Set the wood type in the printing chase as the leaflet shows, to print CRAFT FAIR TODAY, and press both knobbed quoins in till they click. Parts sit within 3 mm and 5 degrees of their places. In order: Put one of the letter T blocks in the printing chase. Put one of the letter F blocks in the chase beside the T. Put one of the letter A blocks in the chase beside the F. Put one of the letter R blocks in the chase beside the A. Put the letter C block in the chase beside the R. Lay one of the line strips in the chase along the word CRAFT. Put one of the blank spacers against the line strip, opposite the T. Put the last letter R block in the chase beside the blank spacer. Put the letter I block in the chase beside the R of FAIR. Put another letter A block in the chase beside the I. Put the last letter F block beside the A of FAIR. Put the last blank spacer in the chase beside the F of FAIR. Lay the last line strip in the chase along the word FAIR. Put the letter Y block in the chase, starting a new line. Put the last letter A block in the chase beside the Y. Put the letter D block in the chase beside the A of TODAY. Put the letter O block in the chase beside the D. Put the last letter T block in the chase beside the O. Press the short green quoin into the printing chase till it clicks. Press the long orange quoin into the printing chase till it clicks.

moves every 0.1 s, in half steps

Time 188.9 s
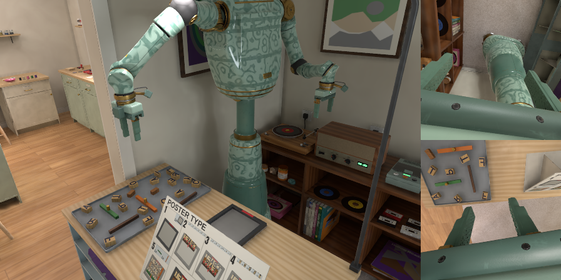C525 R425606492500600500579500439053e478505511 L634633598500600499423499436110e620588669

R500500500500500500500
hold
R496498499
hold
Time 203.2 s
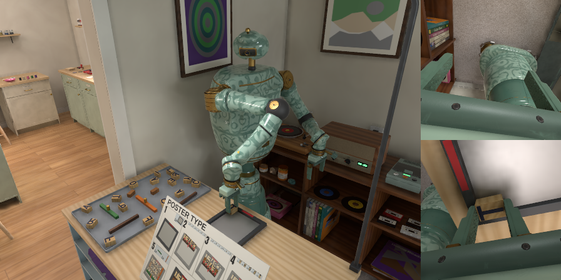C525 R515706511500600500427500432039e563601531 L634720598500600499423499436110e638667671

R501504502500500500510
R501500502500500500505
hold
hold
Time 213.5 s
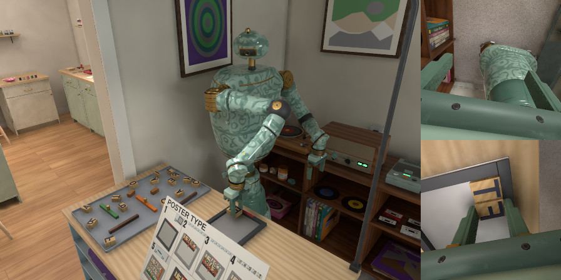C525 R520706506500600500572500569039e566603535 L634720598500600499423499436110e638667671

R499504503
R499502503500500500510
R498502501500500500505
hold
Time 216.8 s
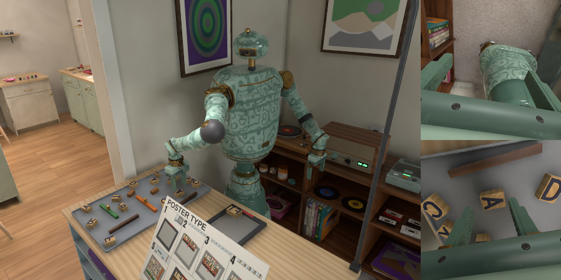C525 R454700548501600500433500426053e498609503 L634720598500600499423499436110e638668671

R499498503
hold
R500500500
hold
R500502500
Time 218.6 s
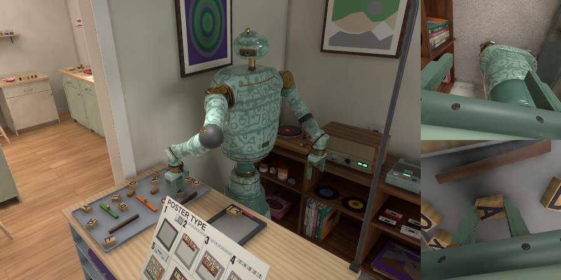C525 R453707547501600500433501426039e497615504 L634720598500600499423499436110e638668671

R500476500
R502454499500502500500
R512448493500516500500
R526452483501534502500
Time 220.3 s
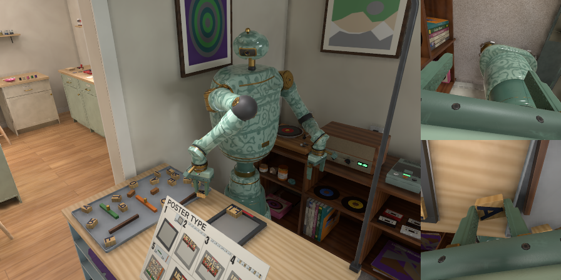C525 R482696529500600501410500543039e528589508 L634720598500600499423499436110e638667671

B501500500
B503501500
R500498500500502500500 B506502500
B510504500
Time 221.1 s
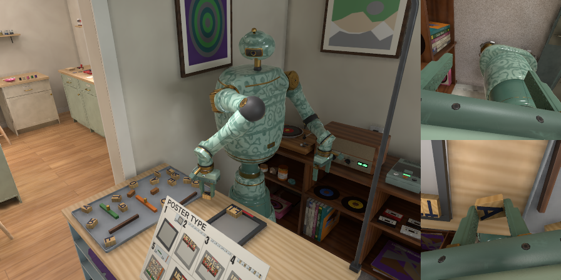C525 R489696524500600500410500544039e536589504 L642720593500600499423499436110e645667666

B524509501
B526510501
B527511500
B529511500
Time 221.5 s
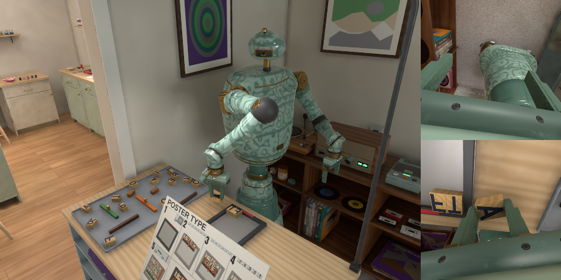C525 R500696519500600501410500544039e546589498 L652720588500600499423499436110e656667661

B531511500
B532512500
B532513500
B532512501
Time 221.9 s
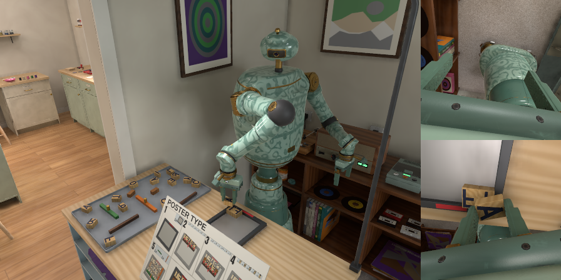C525 R513696511500600501410500544039e560589491 L665720581500600499423499436110e669667654

B532512501
B532512500
B531512500
B529511500
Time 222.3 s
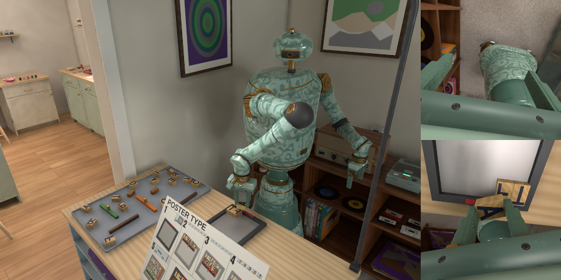C525 R527696504500600501410500543039e573589483 L678720573500600499423499436110e682667646

B528510500
B526510500
B524509500
B522508501
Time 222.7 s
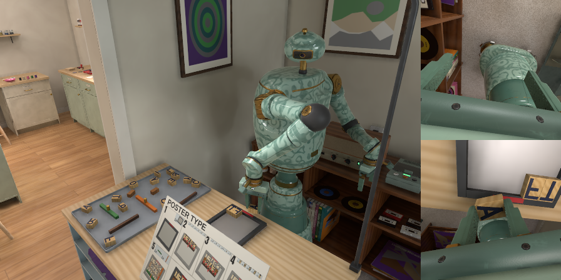C525 R537696498500600501410500544039e584589477 L689720567500600499423499436110e693667640

B519507501
B516506500
B513505500
B509504500
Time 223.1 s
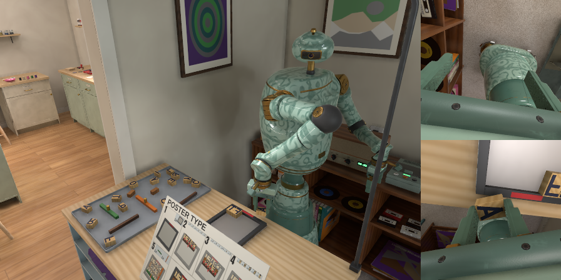C525 R544696494500600501410500543039e591589474 L696720564500600499424499436110e700667637

B506503500
hold
hold
hold
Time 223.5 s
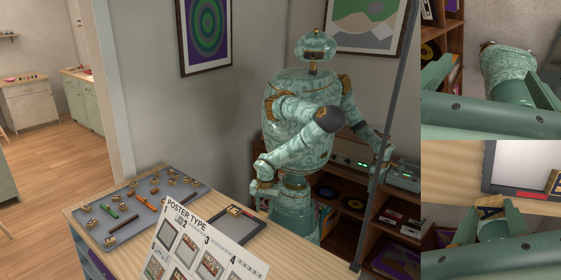C525 R546696493500600500410500543039e592589473 L698720563500600499424499436110e701667636

R493500503500518500500
R485498506498540501500
R475498508498562501500
R468500511500576500500e443488486
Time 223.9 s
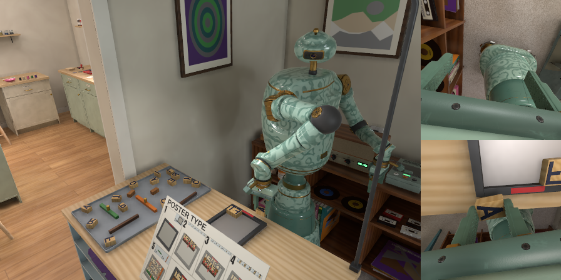C525 R543696494500600499426500567039e587588471 L698720563500600499424499436110e701667636

R466500511502582499500e437486488
R466500511501582502500e437486493
R468502511501582502500e438486494
R468502511500584500500e438488496
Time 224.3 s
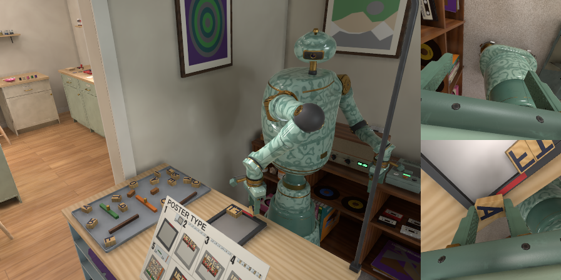C525 R535696497500600500480500598039e573585469 L698720563500600499424499436110e701667636

R465502514500584500500
R466502511500582500500
R468504511501582502500
R469504510501578502500
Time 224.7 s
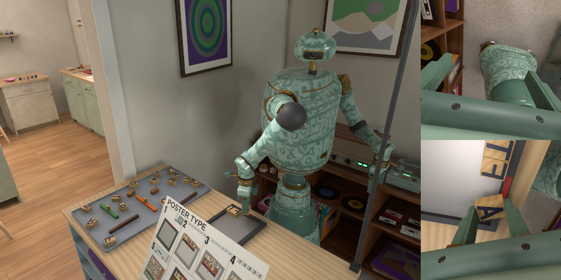C525 R528697500500600500543500590039e560584470 L698720563500600499424499436110e701667636

R475502508500560500500
R483502507500542500500
R489502504500526500500
R496500501500512500500
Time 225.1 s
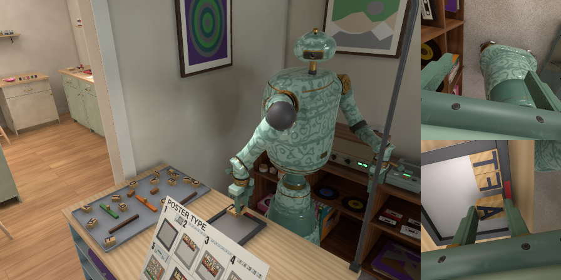C525 R524698501500600500572500570039e552583471 L698720563500600499424499436110e701667636

hold
hold
hold
R501518502500502500500
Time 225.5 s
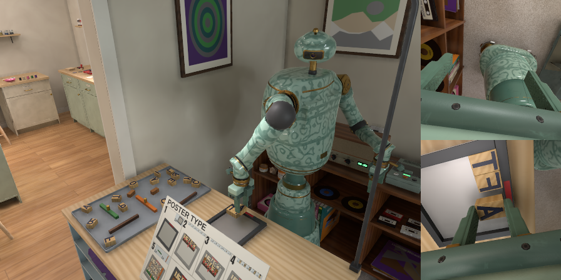C525 R524698501500600500573500569039e552583471 L698720563500600499424499436110e701667636

R503534503e481524497
R501536502e468522502
R501528502e467512504
R500518504e471510507
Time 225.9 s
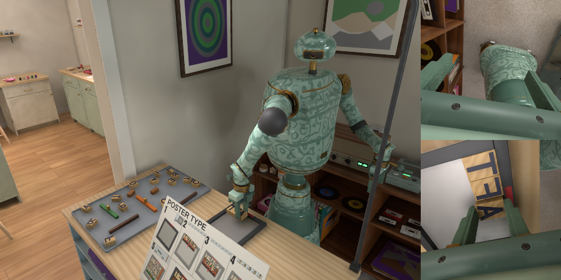C525 R524706502500600500573500568039e547588471 L698720563500600499424499436110e701667636

R500510504e479506506
R499504503e486498503
R500502500500500500510e487498505
R500502500500500500505
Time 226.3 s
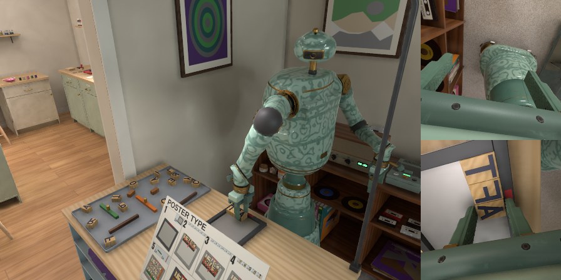C525 R524707502500600500573500568049e543588472 L698720563500600499424499436110e701667636

hold
hold
hold
hold
R498480501
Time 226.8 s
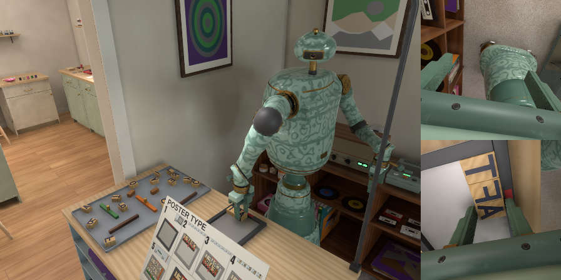C525 R524707502500600500573500568044e543588472 L698720563500600499424499436110e701667636

R497462503500498500500
R485462517500492500500
R466470535500482500500
R447484555499470498500
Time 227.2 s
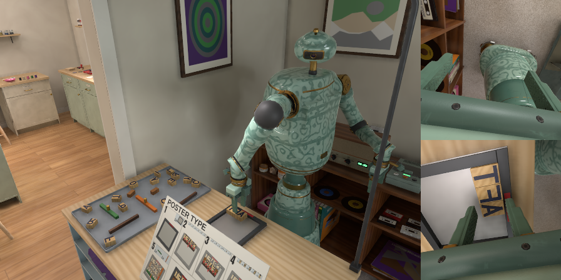C525 R520699506500600500568500573044e543583473 L698720563500600499424499436110e701667636

R434498571499460498500
R423502582500454500500
R417500589498450501500
R415500589498450501500
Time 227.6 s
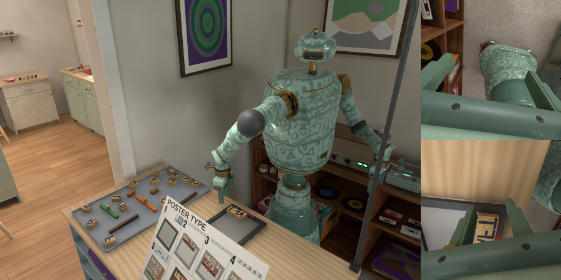C525 R504699524500600500540500592044e528593478 L698720563500600499424499436110e701667636

R415500589500450500500
R415502589500450500500
R415502589499450503500
R414500592499450503500
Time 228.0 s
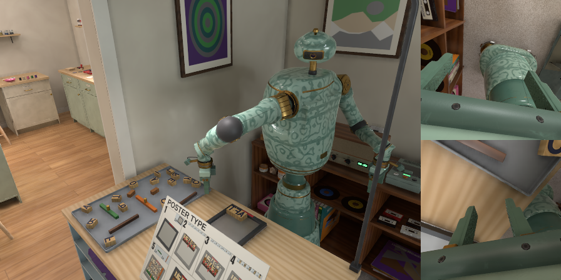C525 R485699543501600500502500600044e511602490 L698720563500600499424499436110e701667636

R416500591501452502500
R415500589501450502500
R414500588499450503500
R413500590499450503500
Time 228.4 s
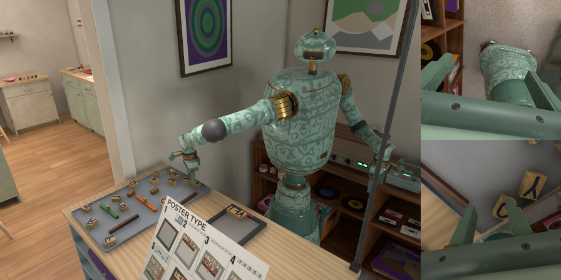C525 R467699564501600500464500593044e498610508 L698720563500600499424499436110e701667636

R415500589499450503500
R416500587499452503500
R420502581499456503500
R435502564501464502500
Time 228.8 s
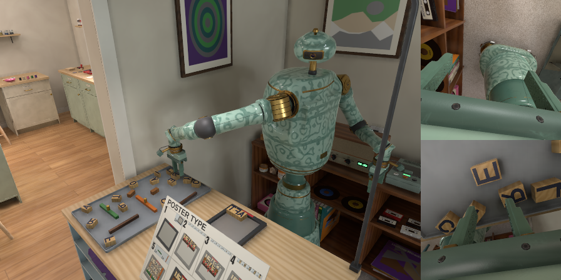C525 R449699583501600499433501574044e490616531 L698720563500600499424499436110e701667636

R453502544501474504500
R473502524500486504500
R488500507499494503500
R496500500
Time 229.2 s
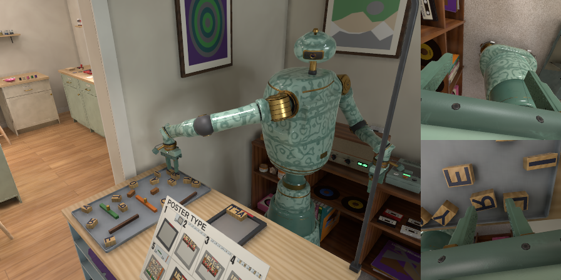C525 R442699590501600500423501564044e490618542 L698720563500600499424499436110e701667636

hold
hold
hold
hold
R510500492500498500503
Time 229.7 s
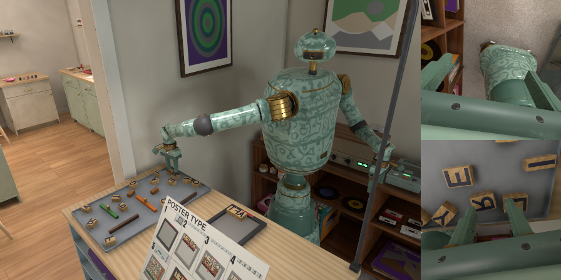C525 R442699590500600500423500564044e490618542 L698720563500600499424499436110e701667636

R519500484500496500500
R516498485500496500500
hold
R502500499
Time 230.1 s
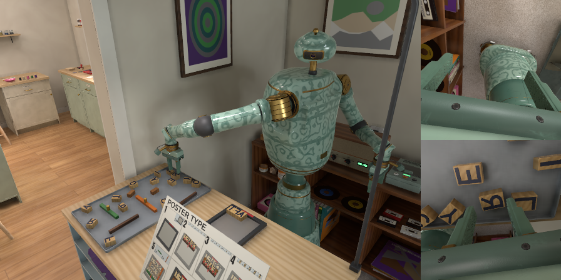C525 R445699587500600500422500563047e490617537 L698720563500600499424499436110e701668636

hold
hold
hold
R501514502
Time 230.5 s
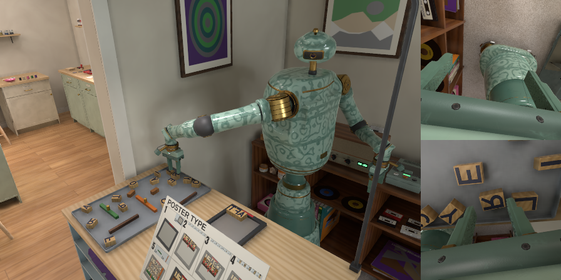C525 R445699587500600500422500563047e490617537 L698720563500600499424499436110e701668636

R501530502
R500532500
R500528500
R500518500
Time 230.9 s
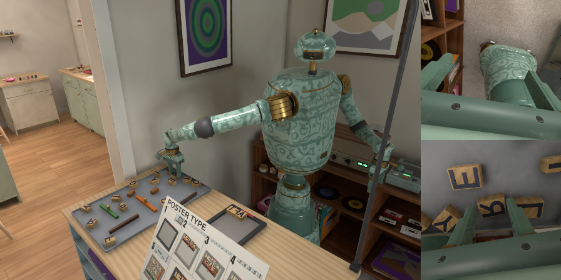C525 R445706587501600500422501563047e490621539 L698720563500600499424499436110e701668636

hold
R500502500
R500500500500500500483
hold
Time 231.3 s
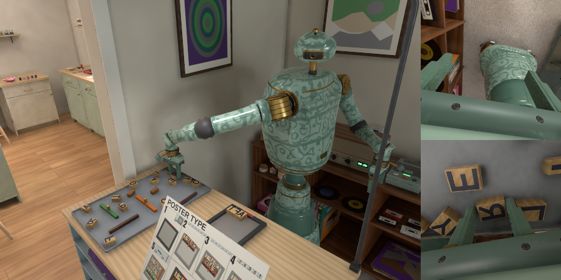C525 R445707587500600500422500562039e490621540 L698720563500600499424499436110e701667636

hold
hold
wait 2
R501476502
R504454499500502500500
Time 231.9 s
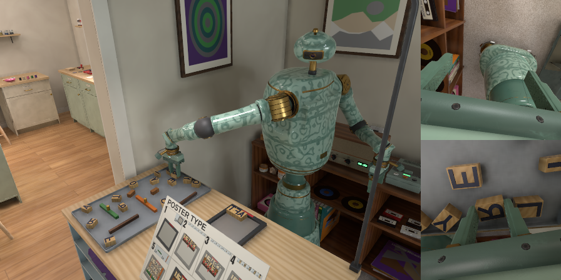C525 R445703588500600500422500563039e490620539 L697720563500600499424499436110e701668636

R517448483500510500500
R535454463500520500500
R555470442499530498500
R571490425501540497500
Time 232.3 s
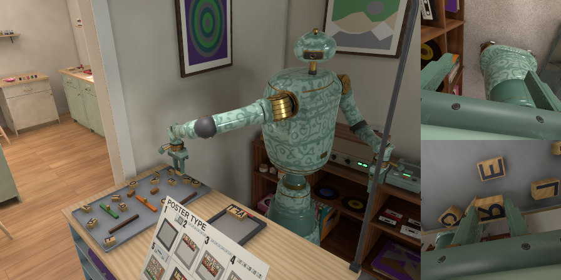C525 R454695578499600500435499576039e492614525 L698720563500600499424499436110e701668636

R581500412501546497500
R586500408499550496500
R590498406499552496500
R590500406501552497500
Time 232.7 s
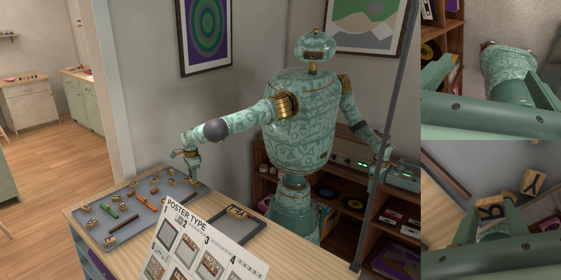C525 R473695558499600500468500595039e501608503 L698720563500600499424499436110e701668636

R589500405501550497500
R589500405499550498500
R589500405499552498500
R588498407499552498500e580464436
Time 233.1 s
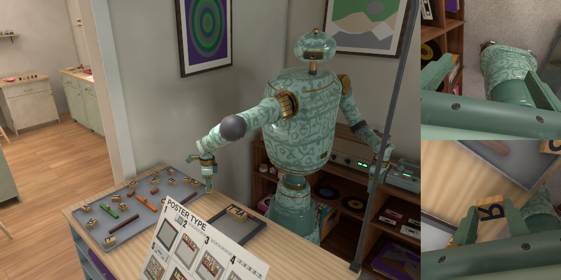C525 R492695537499600500506500600039e516599486 L698720563500600499424499436110e701668636

R588498407499550498500
R586498408501550497500
R586498408501550497500
R586500408500550500500
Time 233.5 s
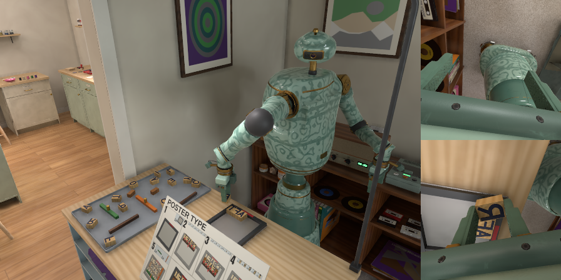C525 R511695516500600500544500590039e536590474 L698720563500600499424499436110e701668636

R584506409500548500500
R580512415500546500500e573460488
R562512433500538500500
R544510453500526500500e519474503
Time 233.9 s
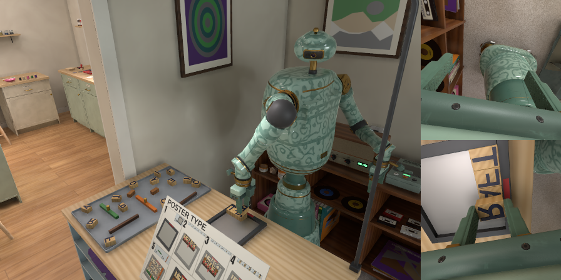C525 R526698499500600500569500572039e553582471 L698720563500600499424499436110e701667636

R526506473500514500500e497480508
R510502487499506498500e490490506
Re493498503
R500500500498502501500
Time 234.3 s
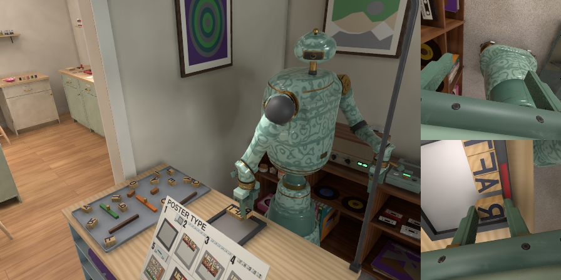C525 R529699497501600500573500569039e552579472 L698720563500600499424499435110e701668636

hold
R500500500500500500500
hold
hold
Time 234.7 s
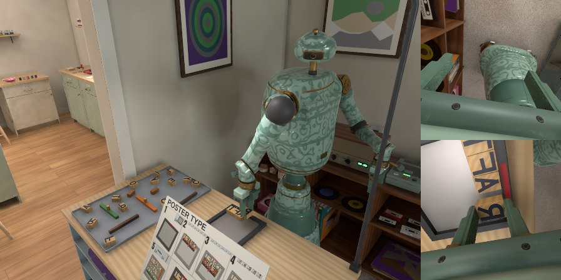C525 R529699497500600500573500568039e552580472 L698720563500600499424499436110e701668636

R498514501e481508501
R499528503500498500500e468516500
R497530503e465524503
R499526503e471520503
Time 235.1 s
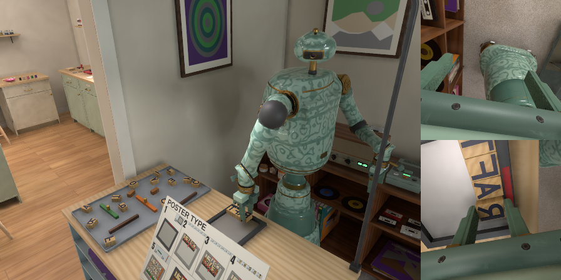C525 R528705497500600500572500569039e547583472 L697720563500600499424499436110e701667636

R501518504e483514500
R500510504
R499506503
R500504500500500500510
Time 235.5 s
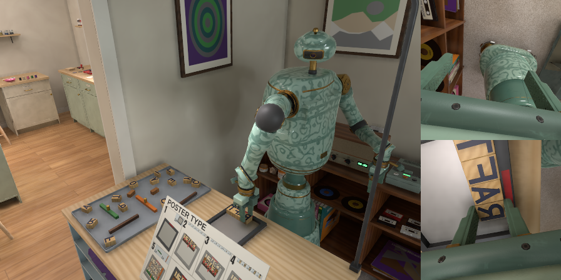C525 R528707498500600500572500569040e544585472 L698720563500600499424499436110e701667636

R500502500500500500505
hold
R501498502
hold
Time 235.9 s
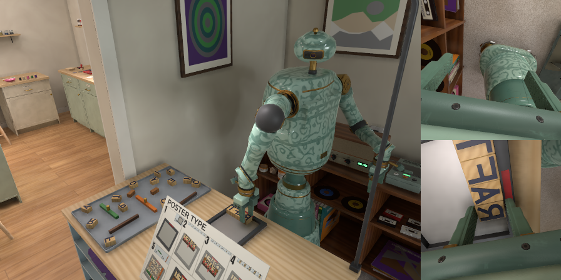C525 R528707498500600500572500569044e544586472 L698720563500600499424499436110e701667636

hold
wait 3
R498480501e491478510
R494460502500498500500e488454518
R485460517500486500500e489462515
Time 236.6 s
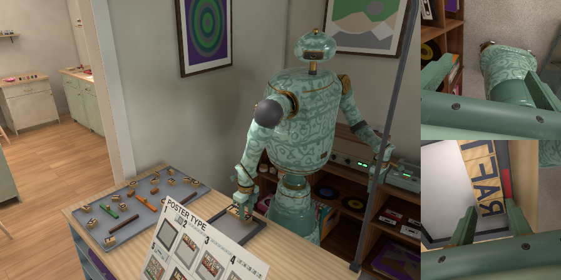C525 R528703498500600500572500569044e543581474 L698720563500600499424499436110e701668636

R471470535500470500509e490486508
R454484557500452500500e483512500
R441496573500438500500e468536500
R432500585497428499500e447550508
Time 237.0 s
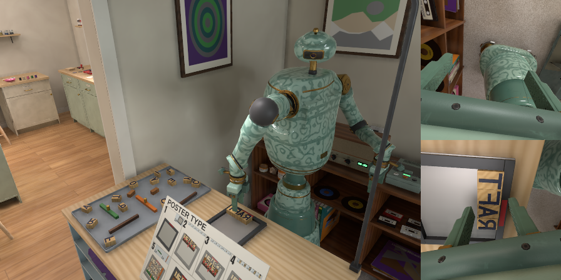C525 R519699509500600500544500590053e538583475 L698720563500600499424499436110e701667636

R426502591497424499500
R425502592500422500500
R425500592501422502500
R426500591498422501500
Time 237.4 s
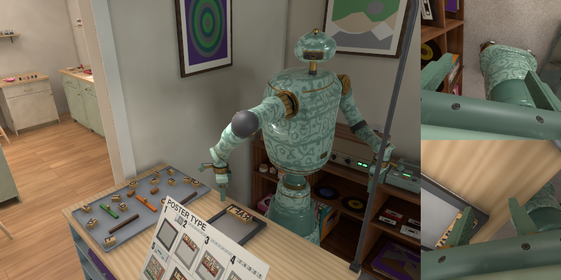C525 R502699530500600500486500599053e523594481 L698720563500600499424499436110e701668636

R425500592498422501500
R425500592498422501500
R426502591499422503500
R426502589501422502500
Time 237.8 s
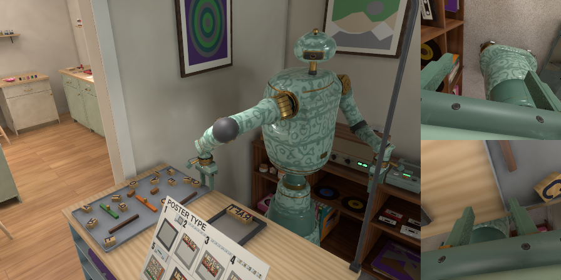C525 R486699550500600499433501574053e508604494 L698720563500600499424499436110e701668636

R430502584501426502500
R445502567499442503500
R461502548499460503500
R478500526501478502500
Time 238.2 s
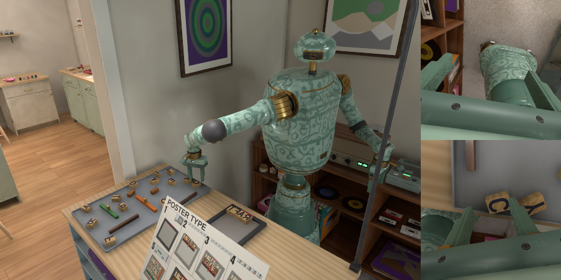C525 R474699565500600500407501537053e499610506 L698720563500600499424499436110e701668636

R489500511501490502500
hold
R500500500500500500500
hold
hold
